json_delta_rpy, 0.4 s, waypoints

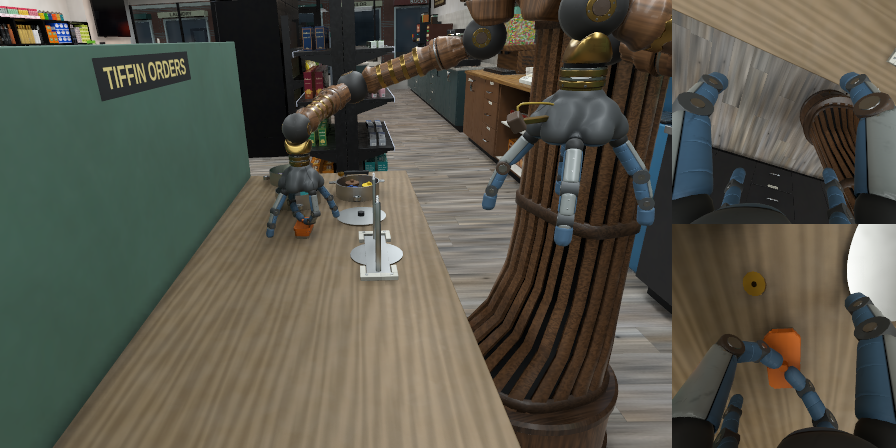R 694 -142 34, 0 0 -100, -38 92 0, 12, tips 0 -16 162, 116 0 177, 0 15 162, -115 0 177. L 377 539 278, 0 0 -100, 79 -61 0, 195, tips 0 110 179, 110 0 179, 0 -110 179, -110 0 179. Base. Camera 863 1109 537, -19 -91 -38, -97 23 -5

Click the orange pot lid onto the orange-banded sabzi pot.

{"right": {"position": {"x": 0.0, "y": 0.1, "z": -0.4}, "grip": 0.14, "thumb": {"thumb_x": 0.0, "thumb_y": -8.7, "thumb_z": 0.9}, "index": {"index_x": 22.1, "index_y": 0.0, "index_z": -13.4}, "middle": {"middle_x": 0.0, "middle_y": 7.6, "middle_z": 0.5}, "ring": {"ring_x": -22.8, "ring_y": 0.0, "ring_z": -13.2}}, "left": {"position": {"x": 0.2, "y": 0.0, "z": -0.2}}}
